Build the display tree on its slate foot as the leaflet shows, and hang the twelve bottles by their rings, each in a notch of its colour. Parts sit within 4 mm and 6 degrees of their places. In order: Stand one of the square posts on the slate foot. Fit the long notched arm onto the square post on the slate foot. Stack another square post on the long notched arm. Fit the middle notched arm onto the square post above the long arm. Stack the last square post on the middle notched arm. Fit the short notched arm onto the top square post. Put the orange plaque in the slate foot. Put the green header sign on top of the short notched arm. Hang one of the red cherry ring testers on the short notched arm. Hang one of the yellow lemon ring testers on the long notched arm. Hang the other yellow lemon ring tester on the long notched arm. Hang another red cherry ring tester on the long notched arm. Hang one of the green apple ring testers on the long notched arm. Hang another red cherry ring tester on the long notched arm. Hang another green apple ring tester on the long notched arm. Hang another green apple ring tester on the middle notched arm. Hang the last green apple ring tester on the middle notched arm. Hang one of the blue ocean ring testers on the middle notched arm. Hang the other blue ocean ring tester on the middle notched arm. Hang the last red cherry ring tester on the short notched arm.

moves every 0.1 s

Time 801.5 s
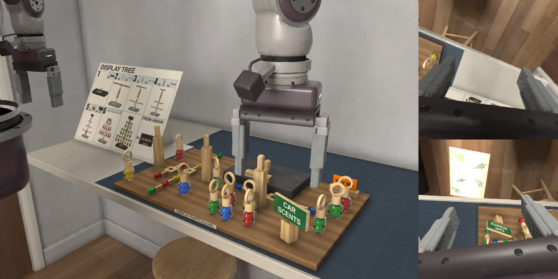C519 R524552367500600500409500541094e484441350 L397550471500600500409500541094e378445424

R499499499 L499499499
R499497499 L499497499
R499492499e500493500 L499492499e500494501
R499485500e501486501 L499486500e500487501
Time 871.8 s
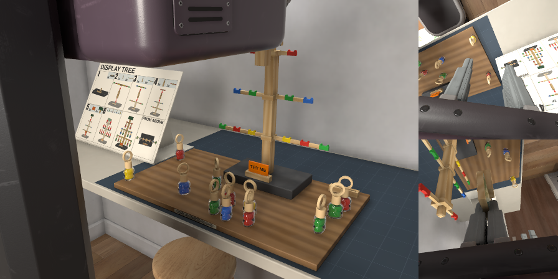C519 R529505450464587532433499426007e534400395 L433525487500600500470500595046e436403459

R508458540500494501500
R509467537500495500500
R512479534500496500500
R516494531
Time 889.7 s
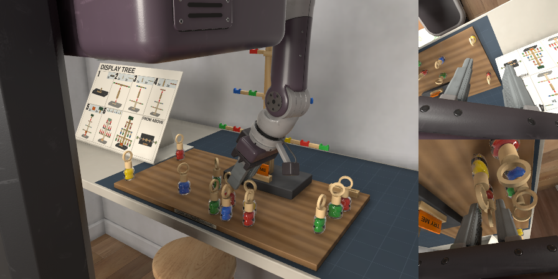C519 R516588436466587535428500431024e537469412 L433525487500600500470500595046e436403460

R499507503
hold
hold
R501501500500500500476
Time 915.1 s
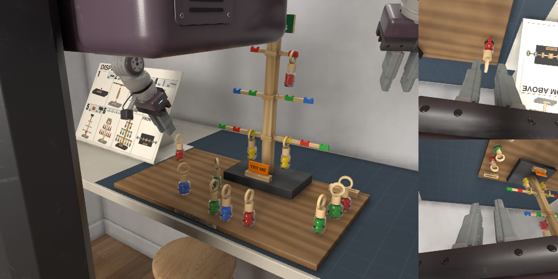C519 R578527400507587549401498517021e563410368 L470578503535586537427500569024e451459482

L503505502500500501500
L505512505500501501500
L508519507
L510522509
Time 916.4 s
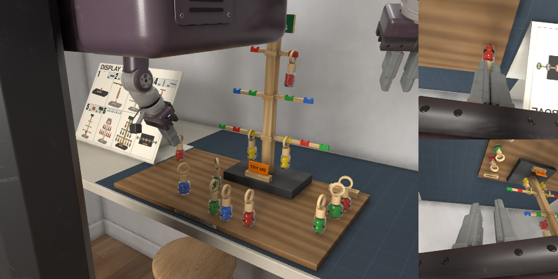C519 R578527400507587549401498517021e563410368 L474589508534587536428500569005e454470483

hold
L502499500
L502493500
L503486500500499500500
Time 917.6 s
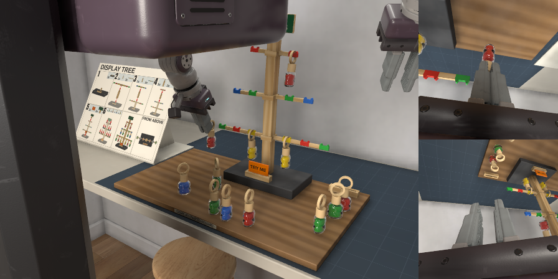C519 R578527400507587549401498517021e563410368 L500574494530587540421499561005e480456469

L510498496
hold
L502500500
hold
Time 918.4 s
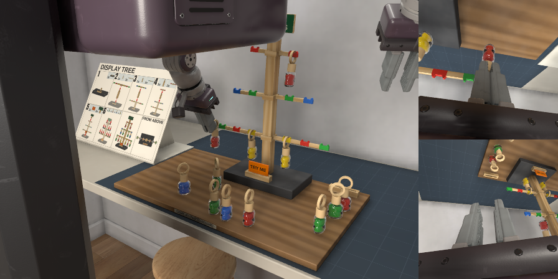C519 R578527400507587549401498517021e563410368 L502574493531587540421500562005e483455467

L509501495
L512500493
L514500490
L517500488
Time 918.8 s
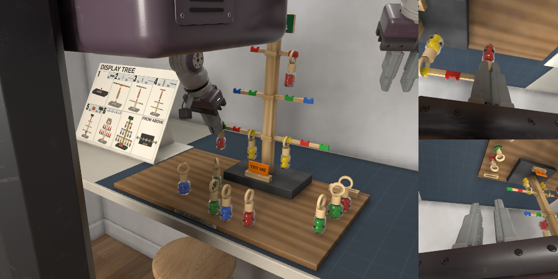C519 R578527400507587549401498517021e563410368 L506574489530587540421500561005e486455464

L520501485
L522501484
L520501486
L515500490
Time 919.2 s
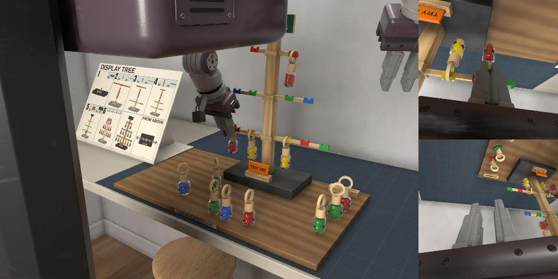C519 R578527400507587549401498517021e563410368 L515574483530587540421499561005e493455457

L509502494
L505507499
L503508501
hold
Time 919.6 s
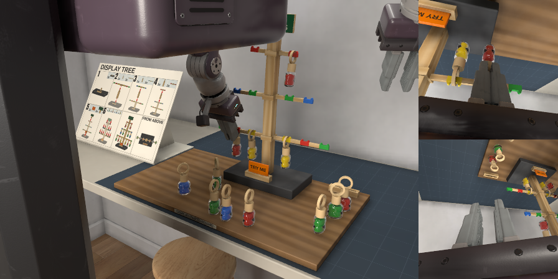C519 R578527400507587549401498517021e563410368 L516576482531587540421500562005e495458455

hold
hold
hold
hold
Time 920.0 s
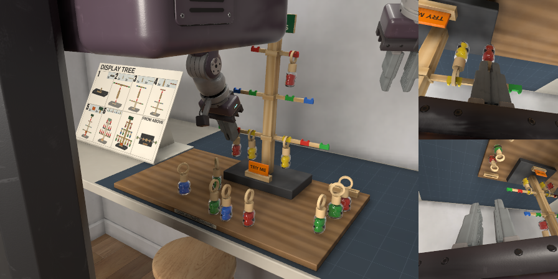C519 R578527400507587549401498517021e563410368 L516576482531587540421500562005e495458455

hold
hold
L501500500500500500519
hold
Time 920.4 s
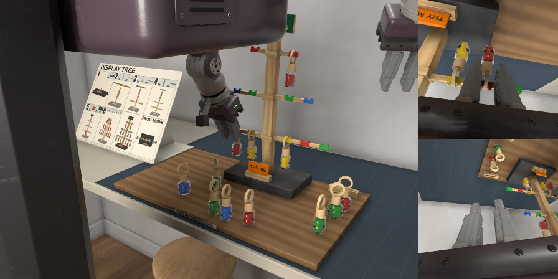C519 R578527400507587549401498517021e563410368 L516576482531587540421500562024e495458455

hold
L500500499500498501500
L497498496500496500500
L492496488500491500500
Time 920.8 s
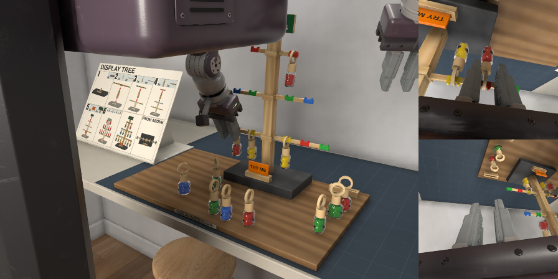C519 R578527400507587549401498517021e563410368 L515575481529587541419500558024e495457455

L487494480500484500500
L487496473500478500500
L490501468501473500500
L494505466501471501500
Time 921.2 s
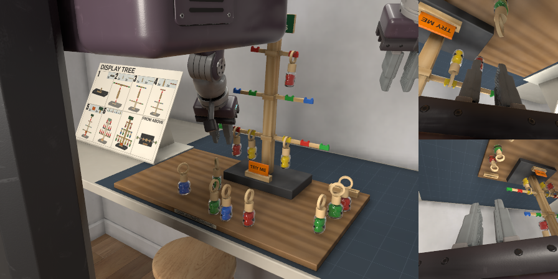C519 R578527400507587549401498517021e563410368 L509574469514586549404500527024e501455443

L497507464500470501500
L498507466500472500500
L498507469500474500500
L499506476499480500500
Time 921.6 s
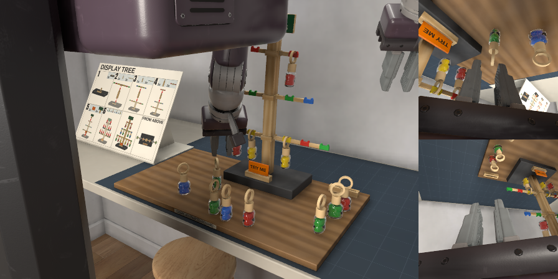C519 R578527400507587549401498517021e563410368 L508577455494586550401501488024e509458426

L500504484499487500500
L500503491500493500500
hold
hold
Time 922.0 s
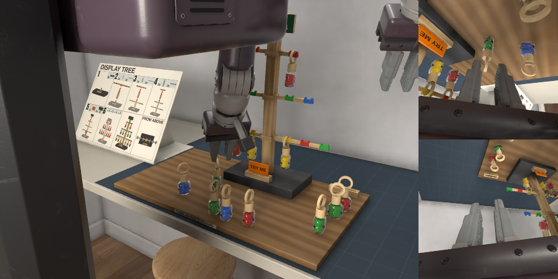C519 R578527400507587549401498517021e563410368 L507578451490586550402501479024e511460422

L502501501
L502505503499500501500
L501511505
L500519509
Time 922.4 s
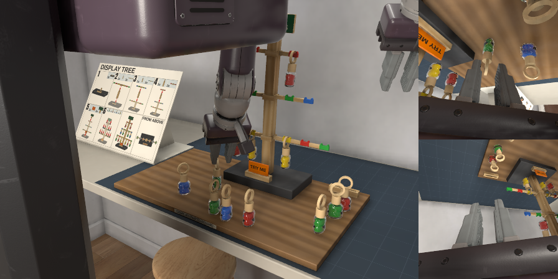C519 R578527400507587549401498517021e563410368 L507581453489587549402500479024e511462423

L499523512500501500500
L499520511
L500514507
L501507504
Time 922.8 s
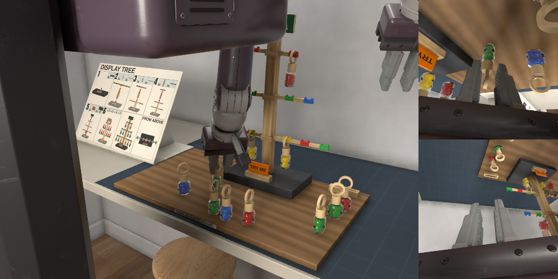C519 R578527400507587549401498517021e563410368 L506589457489587549402500479024e510470427

hold
hold
hold
L501501500500500500477
hold
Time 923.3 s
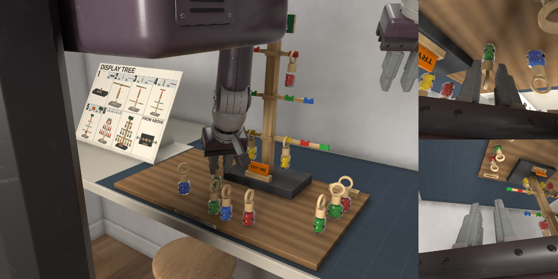C519 R578527400507587549401498517021e563410368 L506589457490587549402500479013e510470427

hold
hold
L502500500
L502495500500502500500
L501489501500505500500
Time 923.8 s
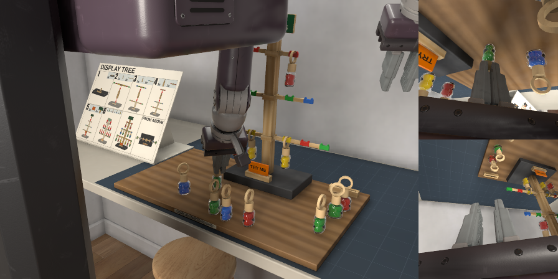C519 R578527400507587549401498517021e563410368 L506588457491587549402500480005e510469427

L496484504500508500500
L490482507500511501500
L484485511500514501500
L480489517500517501500
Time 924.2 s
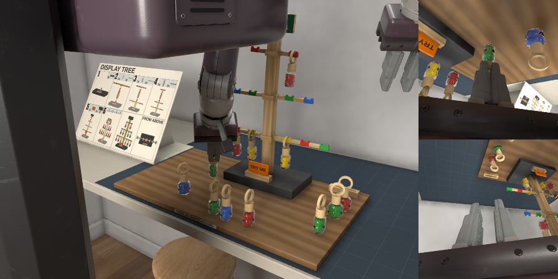C519 R578527400507587549401498517021e563410368 L502581460498587550400500497005e506462431

L483491527500521500500
L490491536500524500500
L501491545500527500500
L509492550500528500500
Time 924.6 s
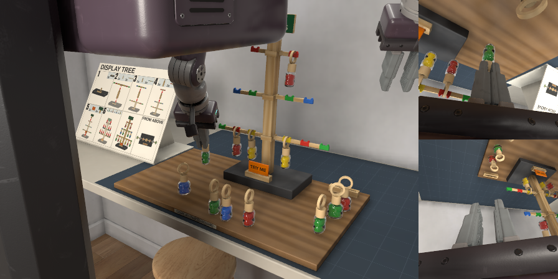C519 R578527400507587549401498517021e563410368 L497577474515587547405500531005e495458450

L511492547501525500500
L510493539501520500500
L508495526500514500500
L505497516500508500500
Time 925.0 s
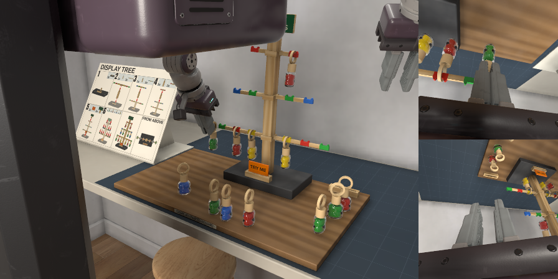C519 R578527400507587549401498517021e563410368 L501574491529587541419500558005e483455465

L503499507500504500500
L502500503
hold
hold
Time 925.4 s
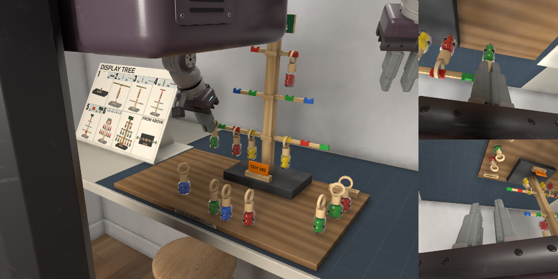C519 R578527400507587549401498517021e563410368 L501574493530587540421500561005e482455467

L504500498
L508500495
L510500493
L511500492
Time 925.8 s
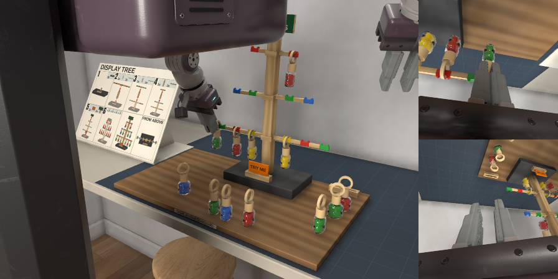C519 R578527400507587549401498517021e563410368 L503574491530587540421500561005e484455465

L511500493
L509501495
L506505498500501500500
L503508500
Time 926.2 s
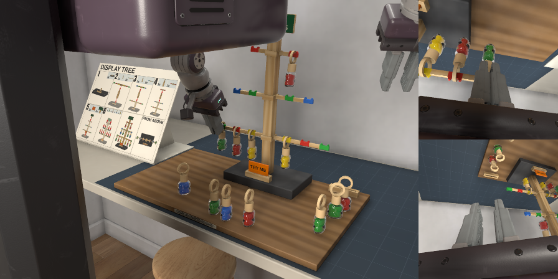C519 R578527400507587549401498517021e563410368 L506575489530587539421500561005e487456463

L502506501
hold
hold
hold
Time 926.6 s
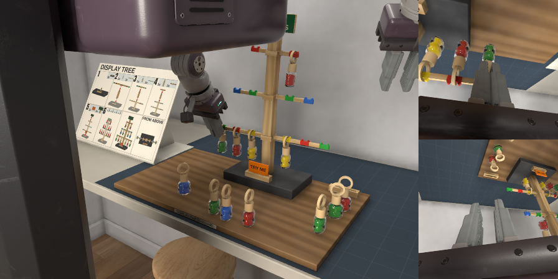C519 R578527400507587549401498517021e563410368 L507576489531587539421500562005e487457463

hold
R504505505500496500500 L501500500500500501517
R507510511500491500500
R512518520500484500500
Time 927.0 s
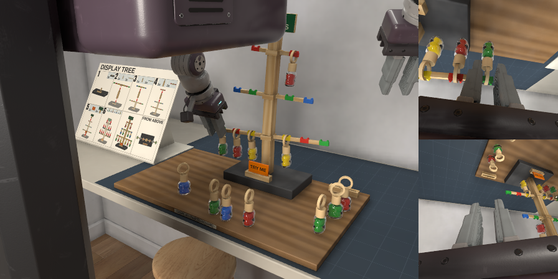C519 R579530403502587549400499507021e565412370 L506576489530587539421499562022e487457463

R516526528500477500500 L502500500
R519532534500471500500 L499496496500501500500
R520536536500467500500 L493490492500502499500
R518540534501466500500 L485483492500504499500
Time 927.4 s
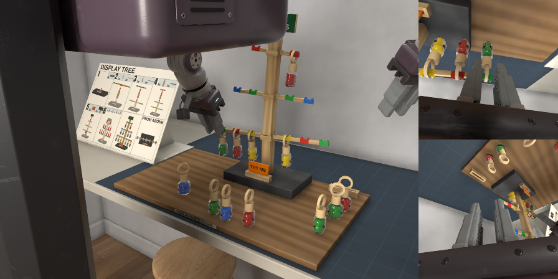C519 R587544418481587545407498464021e577427381 L504573487532587539423500563022e486455463

R515543528501466500500 L477476496500506500500
R508548519501466499500 L467471505500508500500
R501553512501467499500 L458468513500510500500
R495552506501471499500 L454465518500511500500
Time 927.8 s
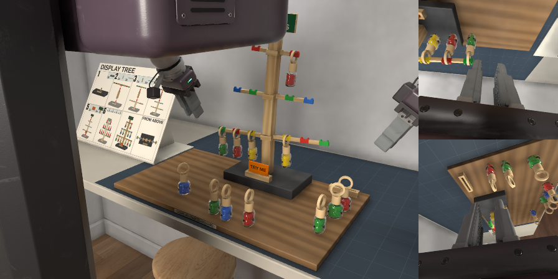C519 R589565426461587531435498424021e582453391 L489560490537586535431500573022e472443469

R492548504500475499500 L452464519500512500500
R493535503500484499500 L451463519500512501500
R494522502501492499500 L451463519500512501500
R497511501501497499500 L451462519500512500500
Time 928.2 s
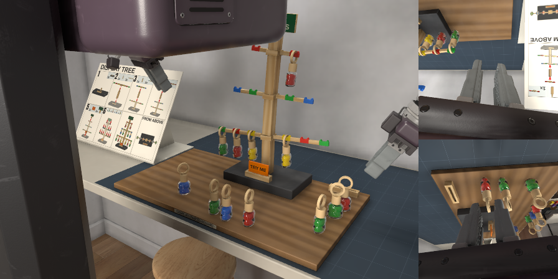C519 R586578427456587522453499412021e581470395 L468544498542586528445499584022e447427474

L451463519500512500500
L453466518499511501500
L458470517499510501500
L469478512500507501500
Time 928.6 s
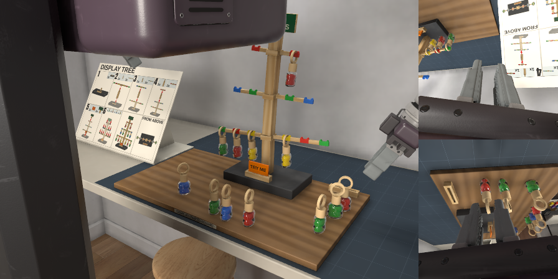C519 R586578427456587522453499412021e580471395 L448530505546586521459499591022e428414473

L481487507500504501500
L492494503
hold
L501500500500500500500
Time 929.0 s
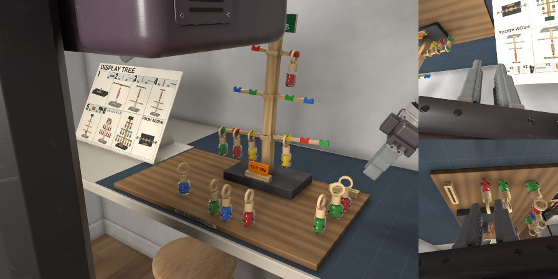C519 R586578427456587522453499412021e580471395 L445527506546587520461499592022e424412472

L501500500
hold
R501502501
R499506503
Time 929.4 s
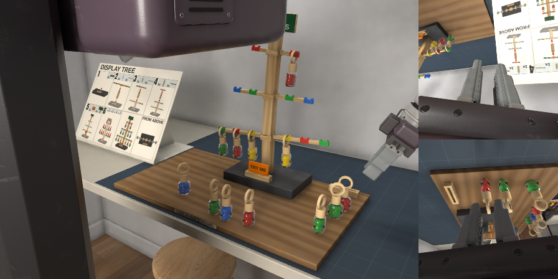C519 R586579428456587522453499412021e580471395 L445527506546587520461500592022e424412472

R497510505501500499500 L502500500
R493517507
R491522507
R492521506
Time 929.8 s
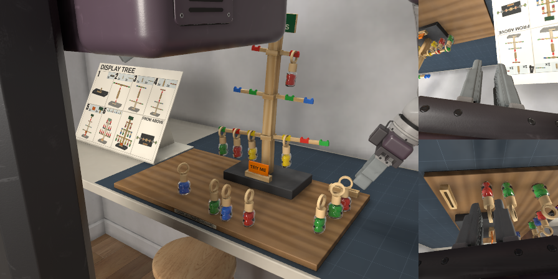C519 R582586430457587523453500412021e578477397 L445527506546587520461500592022e424412472

R495515504
R498508502
hold
hold
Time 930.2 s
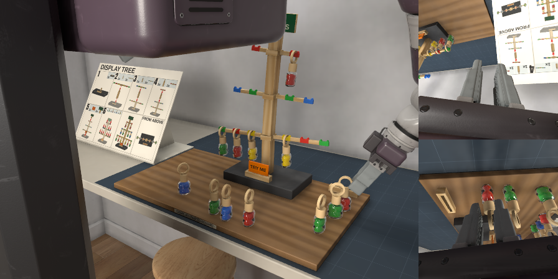C519 R581589431457587523453500412021e577480397 L445527506546587520461500592022e424412472

R501501500500500500479
R501501500
hold
hold
R502500500
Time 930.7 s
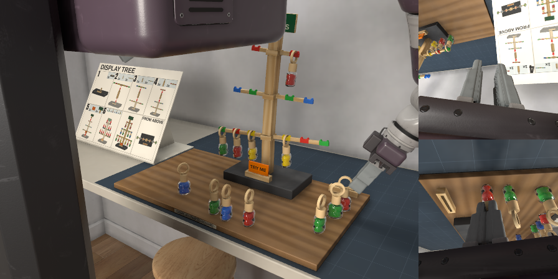C519 R581589431457587523453500412004e577480397 L445527506546587520461500592022e424412472

R501496501500504500500
R501490502500510500500
R500482503501518500500
R500475504501526501500
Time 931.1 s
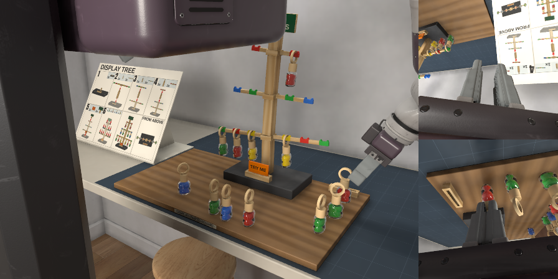C519 R580583432463587532436502423004e578473397 L445527506546587520461500592022e424412472

R499474504500530501500
R498475504500532501500
R497476503500532501500
R497476503500533501500
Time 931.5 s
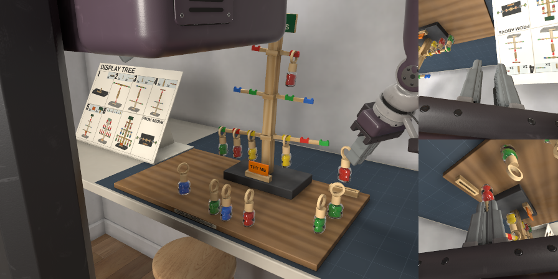C519 R578572433481587546408501460004e577457396 L445527506546587520461500592022e424412472

R497477502501533501500
R497478501501533501500
R496481501500532501500
R494486501499531500500
